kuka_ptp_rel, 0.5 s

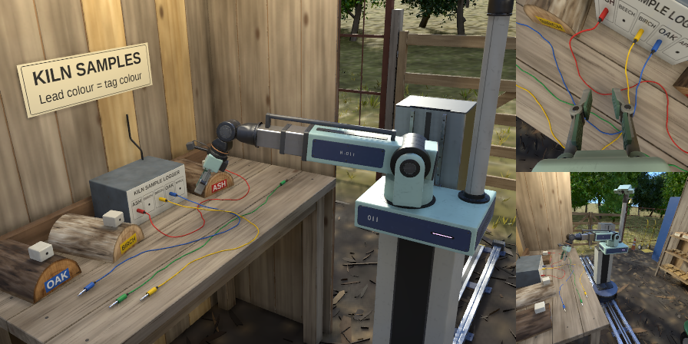R joints 74 95 54 63 10 -66 -20, 270 -647 1011, 28 -41 -87, -83 -56 0, 34. Torso joints 671. Base. Camera 1427 409 1680, -76 -53 -37, -56 83 -4

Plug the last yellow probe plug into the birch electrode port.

PTP_REL {A1 -8.80, A2 -1.32, A3 5.5, A4 5.2, A5 4.31, A6 -0.28, A7 -9.20}
